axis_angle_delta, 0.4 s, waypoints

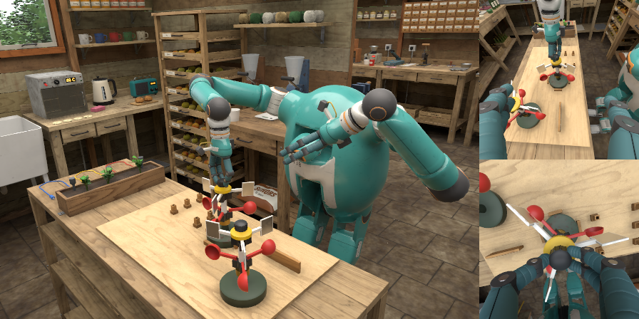R 466 -111 230, 1 1 -100, -22 -97 -2, 22, tips 0 -20 145, 12 19 146, -12 20 146. L 428 171 383, 7 -78 -62, -99 0 -11, 126, tips 0 75 145, 12 -74 147, -12 -74 147. Base. Camera 1182 685 715, -66 -66 -36, -70 72 -3

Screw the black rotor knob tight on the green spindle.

right position: -0.1 -0.1 0.1; rotation: 0.03 0.09 -1.00 0.4; gripper: 2.7; thumb: 0.0 -0.3 0.0; index: 0.0 0.3 0.0; middle: 0.0 0.3 0.0
left position: 0.0 -0.1 0.0; rotation: 0.19 -0.98 0.10 0.1
base: 0.0 0.0 0.0
